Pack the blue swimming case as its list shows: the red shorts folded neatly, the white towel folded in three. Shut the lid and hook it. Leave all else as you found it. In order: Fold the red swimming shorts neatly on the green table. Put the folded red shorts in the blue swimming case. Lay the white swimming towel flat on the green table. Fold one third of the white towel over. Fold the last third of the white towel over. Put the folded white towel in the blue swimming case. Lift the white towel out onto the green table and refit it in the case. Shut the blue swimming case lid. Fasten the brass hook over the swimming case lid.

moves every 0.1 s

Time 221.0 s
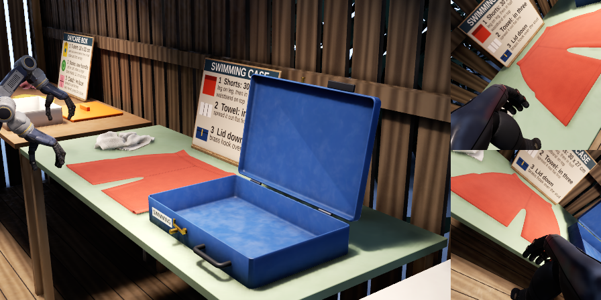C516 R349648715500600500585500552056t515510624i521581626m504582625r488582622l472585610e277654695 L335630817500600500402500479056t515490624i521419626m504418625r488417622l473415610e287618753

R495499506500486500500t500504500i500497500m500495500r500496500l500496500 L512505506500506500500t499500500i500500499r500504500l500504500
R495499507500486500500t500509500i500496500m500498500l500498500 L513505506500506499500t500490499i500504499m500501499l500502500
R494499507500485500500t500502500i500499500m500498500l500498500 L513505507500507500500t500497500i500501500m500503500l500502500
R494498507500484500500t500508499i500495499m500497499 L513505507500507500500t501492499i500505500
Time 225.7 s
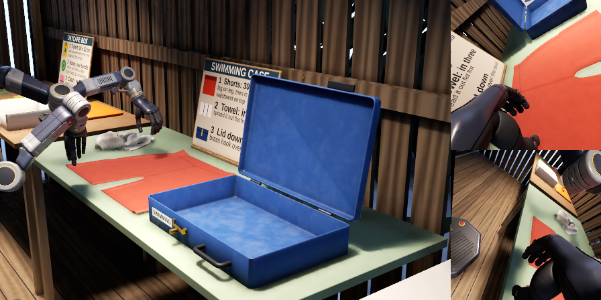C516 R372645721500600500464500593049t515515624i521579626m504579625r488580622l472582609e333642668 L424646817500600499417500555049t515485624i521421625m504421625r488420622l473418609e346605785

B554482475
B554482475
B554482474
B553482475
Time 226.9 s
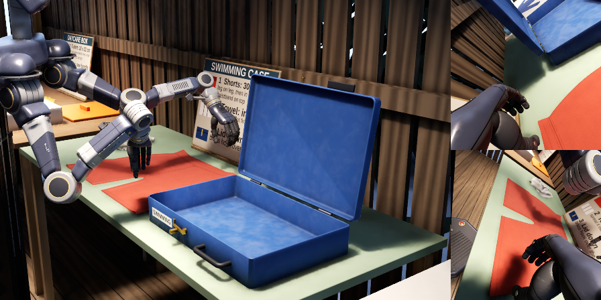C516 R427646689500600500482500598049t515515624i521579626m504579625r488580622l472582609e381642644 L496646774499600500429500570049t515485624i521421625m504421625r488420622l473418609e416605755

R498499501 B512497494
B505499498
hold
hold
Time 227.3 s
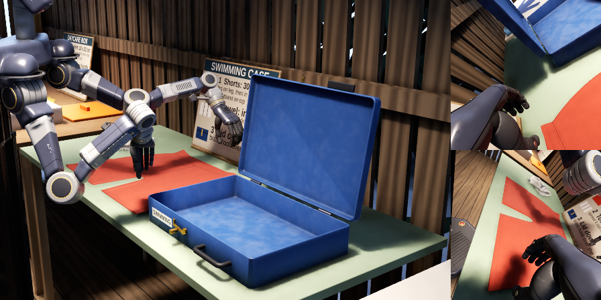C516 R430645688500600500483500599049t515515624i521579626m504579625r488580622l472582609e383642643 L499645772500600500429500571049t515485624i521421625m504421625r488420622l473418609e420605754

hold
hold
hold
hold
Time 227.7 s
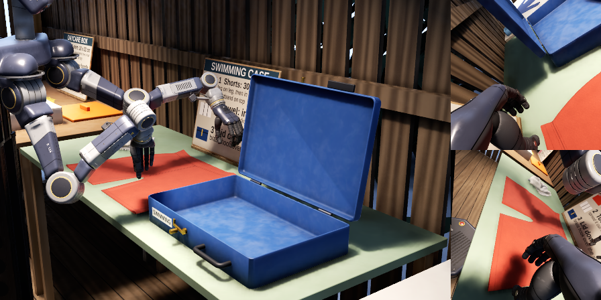C516 R430646688500600500483500599049t515515624i521579626m504579625r488580622l472582609e383642643 L500646772499600500429500571049t515485624i521421625m504421625r488420622l473418609e420605754

hold
hold
hold
hold
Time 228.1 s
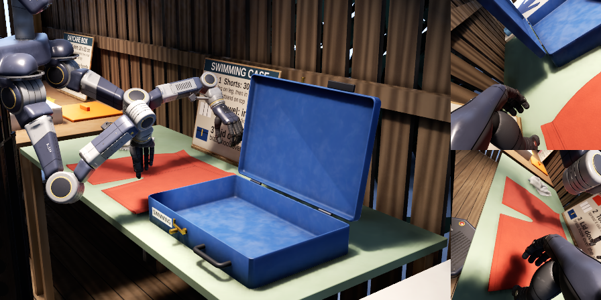C516 R430645688500600500483500599049t515515624i521579626m504579625r488580622l472582609e383642643 L500646772500600500429500571049t515485624i521421625m504421625r488420622l473418609e420605754

Le499506506
L499499501e498514513
Le497516515
Le497516516
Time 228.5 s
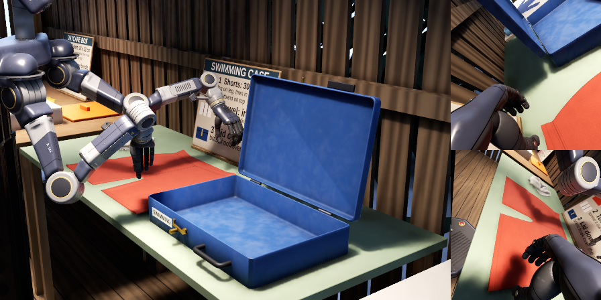C516 R430645688500600500483500599049t515515624i521579626m504579625r488580622l472582609e383642643 L500645772499600500429500571049t515485624i521421625m504421625r488420622l473418609e419610758

Le496515517
Le496513518
Le496511519
Le496511520
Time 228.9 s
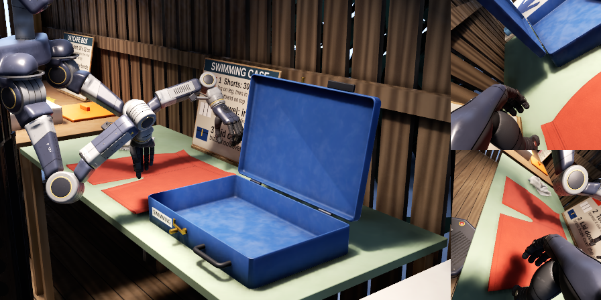C516 R430645688500600500483500599049t515515624i521579626m504579625r488580622l472582609e383642643 L500645772499600500429500571049t515485624i521421625m504421625r488420622l473418609e417616765

Le497509520
Le497507520
L499499500e497506520
Le497505521
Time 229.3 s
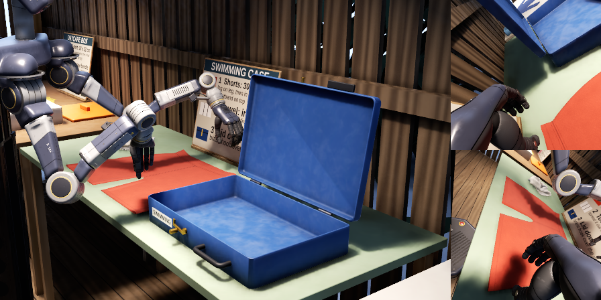C516 R430645688500600500483500599049t515515624i521579626m504579625r488580622l472582609e383642643 L500646772499600500429500571049t515485624i521421625m504421625r488420622l473418609e415620774

Le497503521
Le498501519
hold
hold
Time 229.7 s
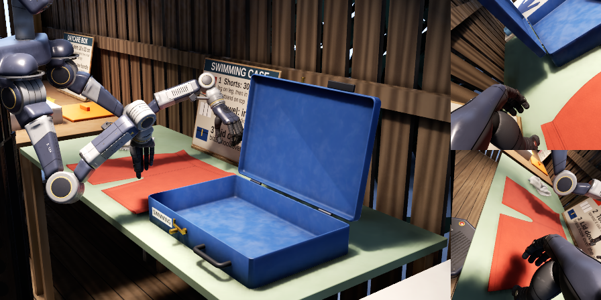C516 R430645688500600500483500599049t515515624i521579626m504579625r488580622l472582609e383642643 L500646772499600500429500571049t515485624i521421625m504421625r488420622l473418609e413622781

hold
hold
L500499499
L501498498500501499500e500498505
L502496497501502497500e500498509
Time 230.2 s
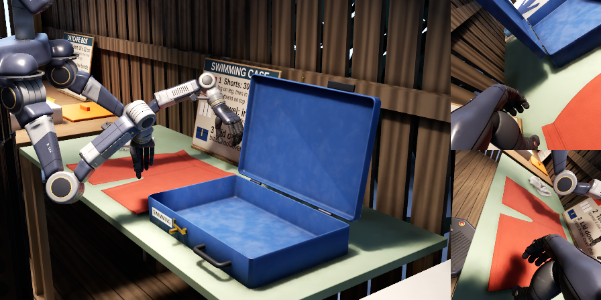C516 R430645688500600500483500599049t515515624i521579626m504579625r488580622l472582609e383642643 L500645771501600500430500571049t515485624i521421625m504421625r488420622l473418609e414621782

L504496496501502497500e500497510
L505497495500502497500e501496512
L504498494500502497500e500496515
L504500494500503497500e499495517
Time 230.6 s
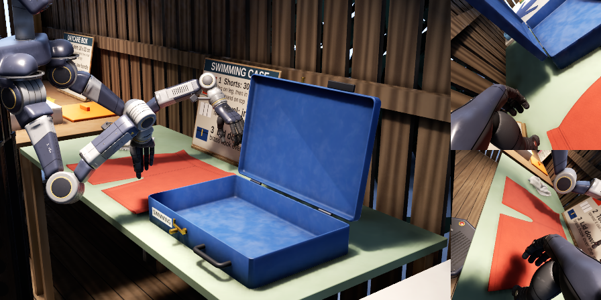C516 R430645688500600500483500599049t515515624i521579626m504579625r488580622l472582609e383642643 L503644769505600501432503574049t515485624i521421625m504421625r488420622l473418609e413620787

L503503494500503497500e499494518
L501507496500502498500e498494519
L499510497e498494519
L497513499500501501500e498493519
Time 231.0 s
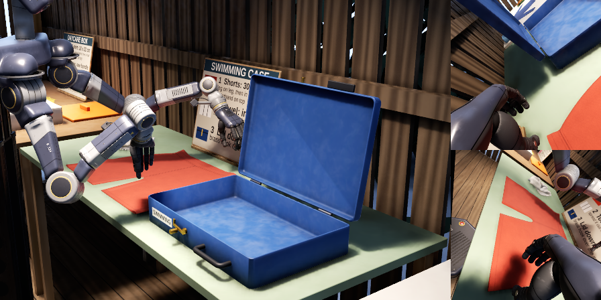C516 R430645688500600500483500599049t515515624i521579626m504579625r488580622l472582609e383642643 L504647767507600501435504575049t515485624i521421625m504421625r488420622l473418609e412618796

L496516501e498493519
L495517504499500502500e497492518
L494518506499499503500e497493515
L493517507499498503500e497494513
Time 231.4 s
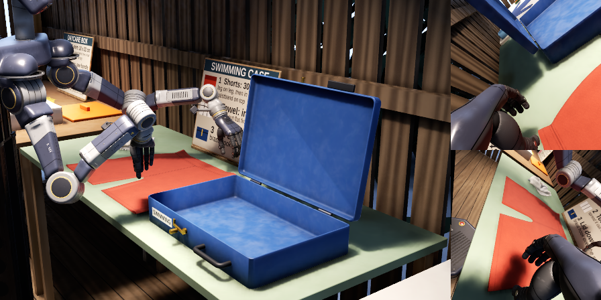C516 R430645688500600500483500599049t515515624i521579626m504579625r488580622l472582609e383642643 L502656769503600500434502575049t515485624i521421625m504421625r488420622l473418609e410615804

L493515507499498502500e497495511
L494512507500498502500e498495509
L495510505500498502500e499497505
L497506503e500498502
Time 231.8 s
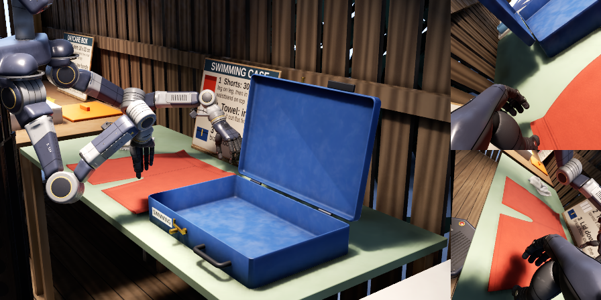C516 R430645688500600500483500599049t515515624i521579626m504579625r488580622l472582609e383642643 L500662772500600500432500573049t515485624i521421625m504421625r488420622l473418609e409614808

L498502501
hold
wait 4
L498499499
hold
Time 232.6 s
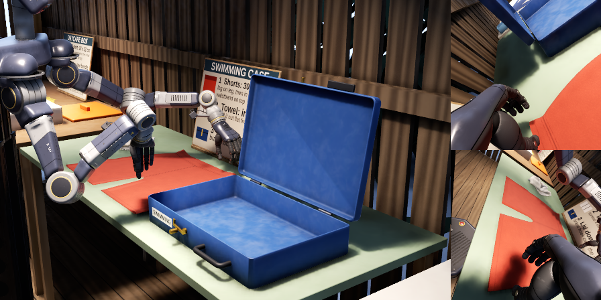C516 R430645688500600500483500599049t515515624i521579626m504579625r488580622l472582609e383642643 L500662772500600500432500573049t515485624i521421625m504421625r488420622l473418609e408614809

hold
R499511500e494502497 L499504500
R499523499501499500500e487503494 L499509500
R500531499502498500500e483504492 L499512499
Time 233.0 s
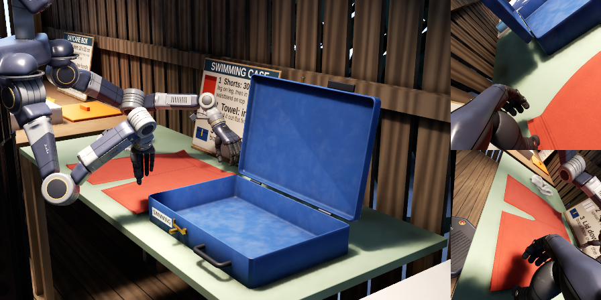C516 R430652688500600501482499598049t515515624i521579626m504579625r488580622l472582609e380643641 L500665772500600500432500573049t515485624i521421625m504421625r488420622l473418609e408614808

R500535499503499500500e483503491 L499513499
R500538499502499500500e483504494 L499515500
R500537499502499500500e486505501 L498515500
R499532499502499500500 L498513500
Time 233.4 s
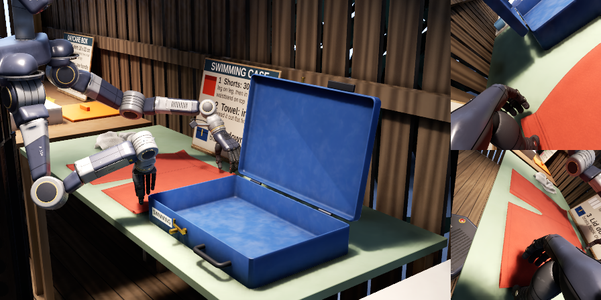C516 R430669688499600504480496598049t515515624i521579626m504579625r488580622l472582609e373645639 L500672772500600500432500573049t515485624i521421625m504421625r488420622l473418609e408617806

R499526499502499500500 L499510500
R499514500 L499505500
R499504500
hold
hold
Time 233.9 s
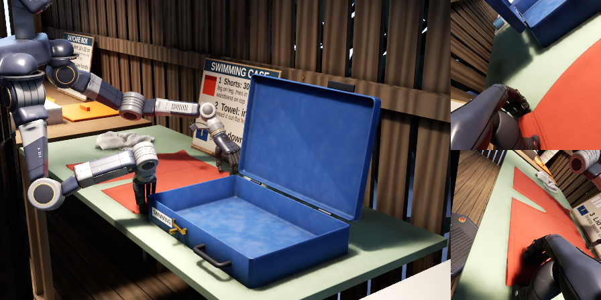C516 R430674688499600505480495598049t515515624i521579626m504579625r488580622l472582609e370647641 L500674772500600500432500573049t515485624i521421625m504421625r488420622l473418609e408617805

hold
hold
R499499499
hold
R500499499
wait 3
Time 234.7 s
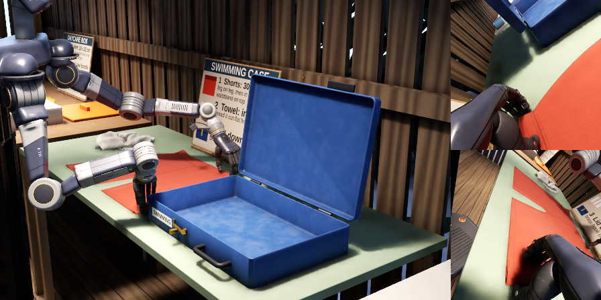C516 R431674687499600505480495598049t515515624i521579626m504579625r488580622l472582609e370647641 L500674772500600500432500573049t515485624i521421625m504421625r488420622l473418609e408617805

R499501500 L499501500
R499503500 L499503500
R498504500 L499504499
R498505500 L499504499
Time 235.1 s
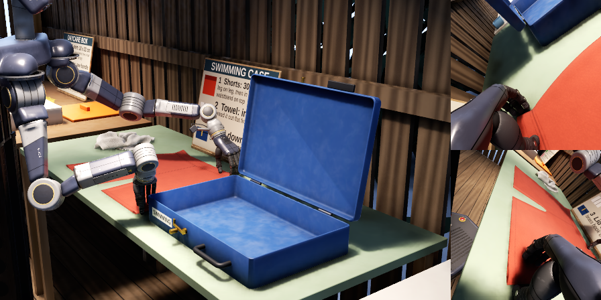C516 R430675687499600505480495598049t515515624i521579626m504579625r488580622l472582609e370647641 L500676772500600500432500573049t515485624i521421625m504421625r488420622l473418609e408618805

R499504500 L499503500
R499503500 L499503500
R499503500
L499501500
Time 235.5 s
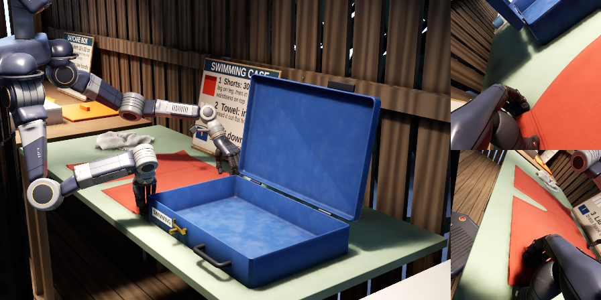C516 R430676687499600505480495598049t515515624i521579626m504579625r488580622l472582609e369647642 L500676772500600500432500573050t515485624i521421625m504421625r488420622l473418609e408618804

Lt500500501
hold
Rr500496500l500496500 Lt500497500i500503500m500503500r500503500l500503500
Rt501506500i500497500m500498500r500493500l500493500 L498502501t500491499i500504500r500507500l500506500
R499503501t501514498i500492499m500496499l500494500 L498502502t500497500i500503500m500503500r500503500l500503500
R499503502t502527494i500486497m500492498 L498501502t500492499i500503500r500506500l500505500
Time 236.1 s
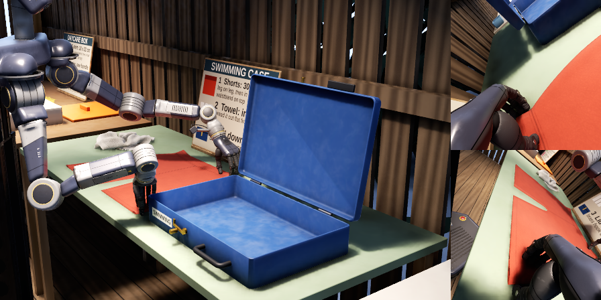C516 R430676687499600505480495598045t515517624i521576625m504577625r488574622l472576609e370647642 L500676772500600500432500573044t515483624i521424625m504424625r488425622l472423609e408618804

R498503503t503531492i500484497m500491498r500497500l500498500 L498501501t501477495i500511498m500507498l500504500
R498501503t503533487i499481495m500488497r500495500l500496500 L497501501t503463488i499519496m500511497r500505500l500504500
R499500502t502520492m500490498r500493500l500493500 L497501501t504461485i499521495m500512497r500504500l500504500
R499500501t500507499i500491498m500493500r500493500l500492500 L498500502t503474489i500516496m500511498r500506500l500506500
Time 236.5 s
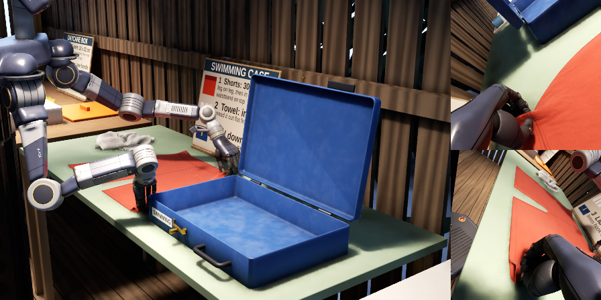C516 R430677689499600505480495598000t517550615i520560622m504565622r488569622l472572609e369648642 L499677773500600500432500573002t517453616i520439622m504434623r488429622l472427609e407619805

R498500501t500497503i500495500r500493500l500493500 L498499502t501491497r500507500l500508500
Rt499494504i500497500r500494500l500494500 Lt500497500i500510498m500505500r500507500l500507500
R499500501t499494504i500499501m500498501r500494500l500494500 L497500502t499500501i499509498r500506500l500506500
R499500502t499493504i500500501m500499501 L497500502t499501502i499508498m500502501r500505500l500505500
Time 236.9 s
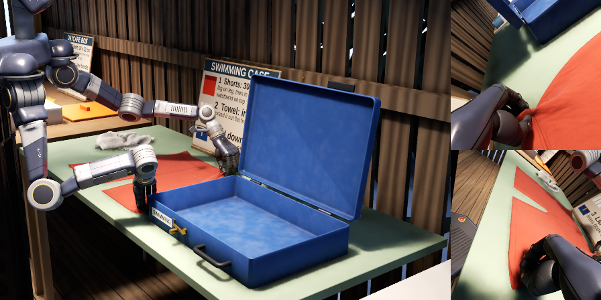C516 R430677689499600505480494598000t516545619i520557623m504561623r488561622l472563609e369648642 L499677774500600500432500573000t518452617i521439624m504439623r488438622l472436609e407619806

Rt500496502r500497500 L497500502t499499501m500503500r500504500l500504500
R498500502t500501500i500498500m500498500r500497500l500497500 Li500509498r500503500
R498501502t501503499i500497500 L498500501t500494498i500510497m500504499r500502500l500502500
R499501502t501510496i500494498m500496499 L497500502t501488494i499515495m500506498r500502500
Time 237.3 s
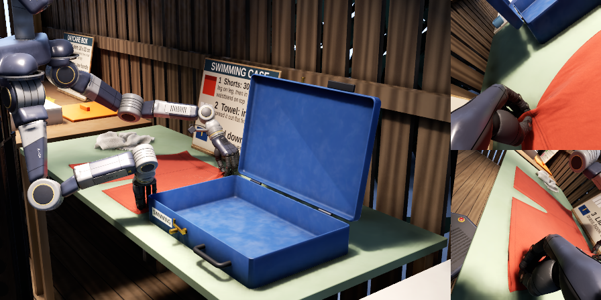C516 R430677690499600505480494598000t516543621i520555623m504559623r488557622l472559609e369648643 L498677774500600500432500573000t517453619i521439625m504441623r488442622l472440609e406619806

R499500502t502514494i500492497m500495499r500498500l501499500 L497500502t502483491i499517493m500507497r500502500l500502500
R498500502t503521489i500488495m500494498l501499500 L497500502t502479488i499520492m501508497
R498500502t504523487i499486494m500494498l500498500 Lt503478488i499521492r500502500l501502500
R498501502t504524486i499484493m500494498r500498500 L498500502m501508497
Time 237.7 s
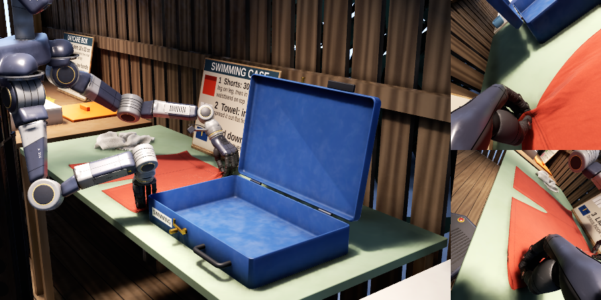C516 R430677691499600505480495598000t515549619i521555624m504553622r488555622l473557609e369648643 L497677775500600500432500573000t517452619i521439625m505443623r488444622l472442609e406620807

R499501502t505523487i498483493l500498500 L497500502t503477487i499522491r500502500l500502500
Rt505522487i499482492m501495498r500498500l500498500 Li500524491m500509497r500502500l500502500
Rt500491506i500500502m500500503r500494500l500495500 Lt503477486i499524490
R499501500l500495500 Lt502477486m500510496r500502500l500502500
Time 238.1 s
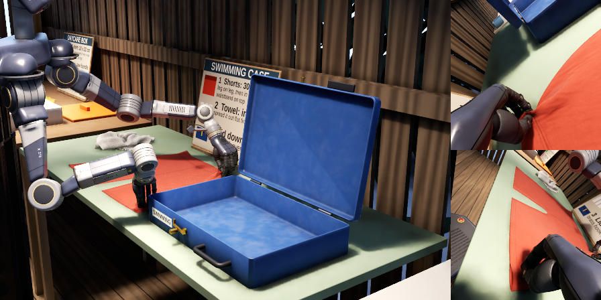C516 R429676691499600505480494598000t514550619i517557625m504553623r487553622l472554609e369648643 L497676775500600500432500573000t518451619i524440626m504444624r488446622l472444609e405620807

Rt501493505i504497501m500499502r500494499l500494500 Lt502476486i496524490r500502500
Rt501498503i501494500m500496501
Rt500502501i500494499m500495500 Li499525489m501509496l500501500
Ri501493499m500495500 Lt505475486i501526489m501510496r500501500l500501500
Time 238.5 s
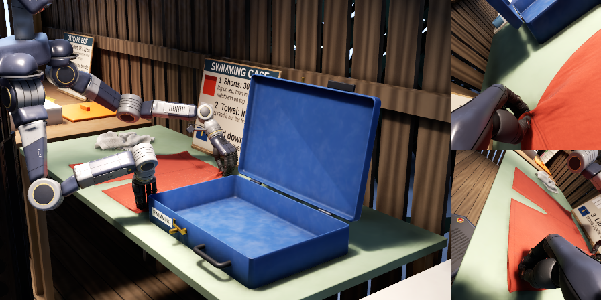C516 R429676692499600506480494598000t514545625i521554627m504551626r487547621l472549609e369648643 L497676775500600500432500573000t516451619i520439626m504445624r488448622l472446609e405620807

Rt501492500i500504499m500509500r500508500l501510500
R500501498t501481498i500514498m501518498r499518501l500519500 Lt503475485l500501500
R500499498t501468497i500523498m500530499r500529502l499525500 Li498527488m500511495r500501500
R500497499500499500500t502464496i499528496m501529498r500526500l499520501 Li499527488
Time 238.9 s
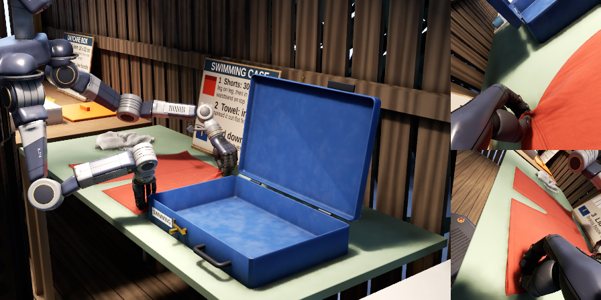C516 R429676691499600505480495598020t515531623i521565625m504567625r487564622l472566610e369648643 L497676776500600500432500573000t516450619i521439626m504444625r488449622l472447609e405620807

R499495499i500517500m500515500l501515500
R499494498t501491500i500506501m500503500l501509499 Lt503475484l500501500
R499494498501499500500t499504503i500499502m500497501l501505499
R500496498t498507504i500497501
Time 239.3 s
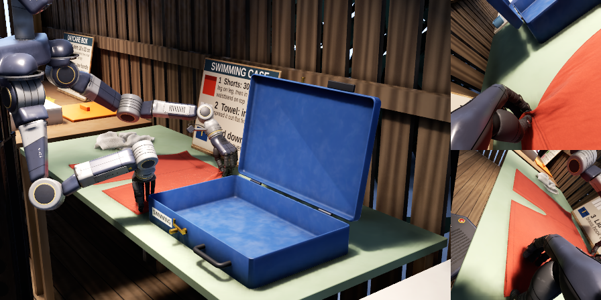C516 R429674691499600506478494597057t516508622i521581625m504581625r487580621l472581609e370647642 L497676775500600500432500573000t517450619i522439626m504445625r488449622l472448609e405620807

R500497498
R500498497501499500500
R500499497502499500500
R500500497t500501500
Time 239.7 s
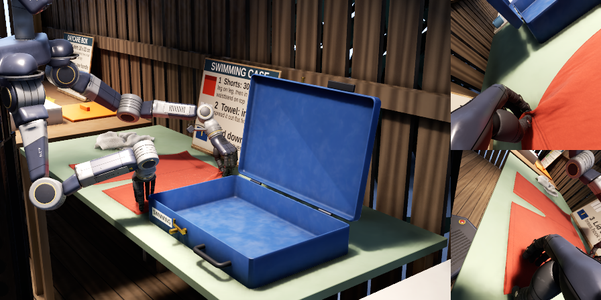C516 R430673690499600508477492597051t515514625i521579625m504580625r487580621l472582609e371647642 L497676775500600500432500573000t517450619i522439626m504445625r488449622l472448609e405620807

R499500496501499501500
R499500496502499501500
R500500496502499500500
R500500497501499500500
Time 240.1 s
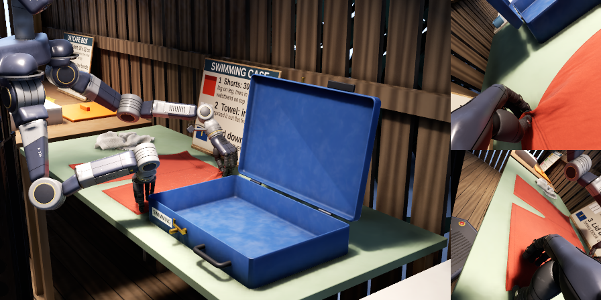C516 R430673688498599510476490596050t515514625i521579625m504580625r487580621l472582609e371647641 L497676775500600500432500573000t517450619i522439626m504445625r488449622l472448609e405620807

R500500497501499500500
R499500497501499500500
R499500497501499501500
hold
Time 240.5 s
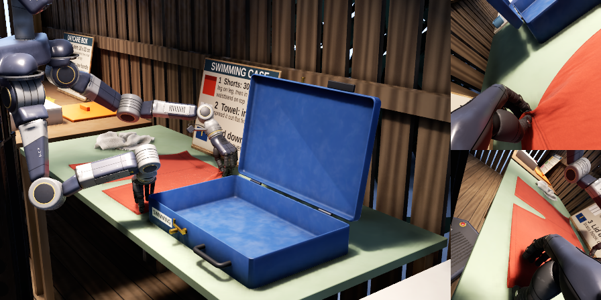C516 R430673687497599512474488596050t515514625i521579625m504580625r487580621l472582609e371646641 L497676775500600500432500573000t517450619i522439626m504445625r488449622l472448609e405620807

R500499500
hold
hold
R500500500500502499500
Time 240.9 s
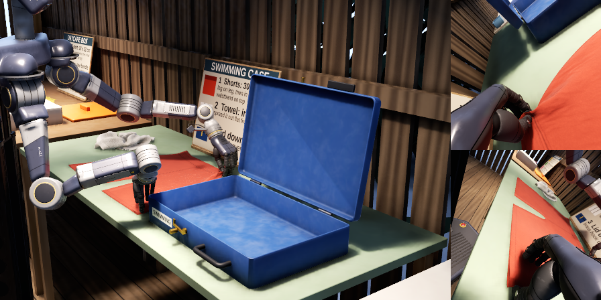C516 R430673687497599512474488596050t515514625i521579625m504580625r487580621l472582609e372646640 L497676775500600500432500573000t517450619i522439626m504445625r488449622l472448609e405620807

R502501500499504499500
R503501500498505500500
R502502500498505500500
R501504501498504499500
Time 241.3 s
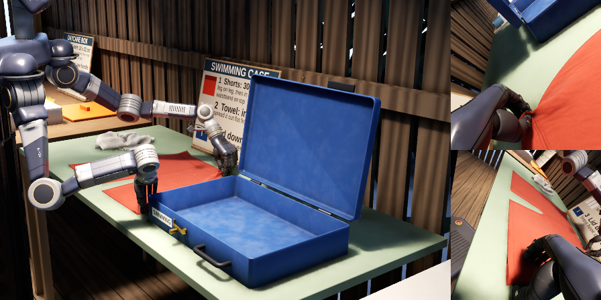C516 R432674687498600509481491598050t515514625i521579625m504580625r487580621l472582609e370647641 L497676775500600500432500573000t517450619i522439626m504445625r488449622l472448609e405620807

R501505501
R500506500499501500500
R499508500
R499506500
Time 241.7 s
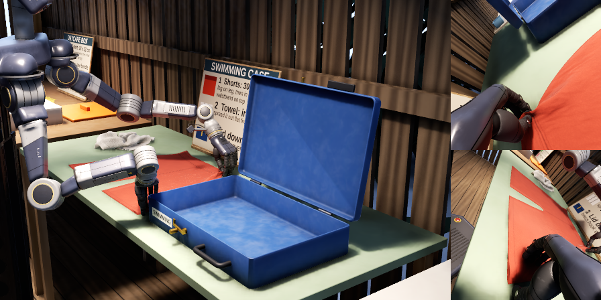C516 R432676687499600508483492598050t515515624i521579625m504580625r487580621l472582609e370647642 L497676776500600500432500573000t517450619i522439626m504445625r488449622l472448609e405620807

hold
hold
Rt500502500i500499500r500498500l500498500
R499505502t501510499i500495500m500498500r500495500l500496500
Rt502522496i500488498m500494499
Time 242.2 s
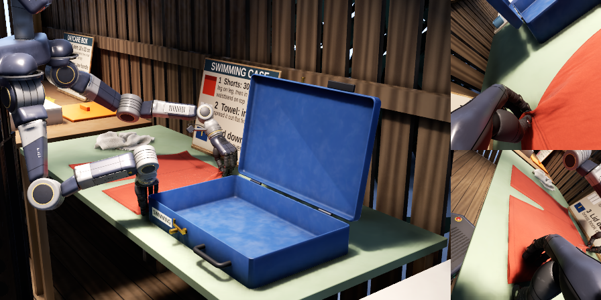C516 R432676687499600507483493598049t515515624i521578625m504579625r487578621l472580609e370647642 L497676775500600500432500573000t517450619i522439626m504445625r488449622l472448609e405620807

R498505503t502528494i500487498m500493499r500496500l500496500
R498504504t503535489i499483496m500489498r500495500l500495500
R499502503502500500500t502524491i499486497m500489498r500493500l500493500
R499501502502500500500t501511497r500492500l500492500
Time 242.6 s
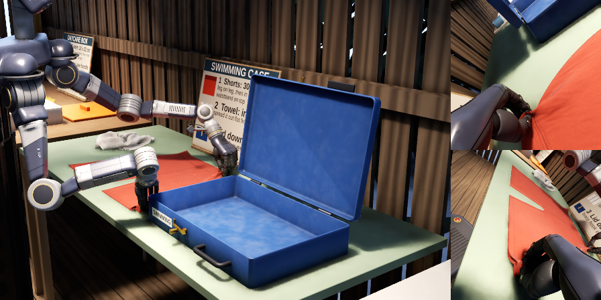C516 R432677688499600508483492598002t517548616i520562623m504568623r487572621l472574609e369648643 L497676775500600500432500573000t517450619i522439626m504445625r488449622l472448609e405620807

Rt500498502i500495499m500495500r500492500l500492500
Rt499494504i500497500m500498501r500494500l501493500
Rt499492505i501499501r500495500l501495500
Rt499491504i500500501m500500501
